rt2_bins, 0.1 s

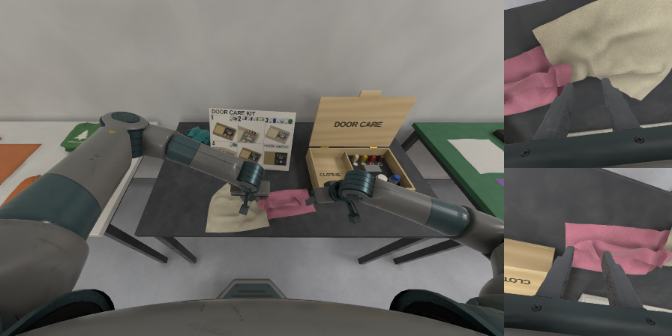R 470 -255 112, 30 13 -95, -14 99 10, 43. L 487 5 110, 25 0 -97, 5 100 2, 42. Base. Head 0 52. Camera 131 -2 772, 61 0 -79, 0 -100 0

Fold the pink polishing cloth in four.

0 128 128 128 128 128 128 170 139 136 127 128 134 116 171 128 128 128 128 128
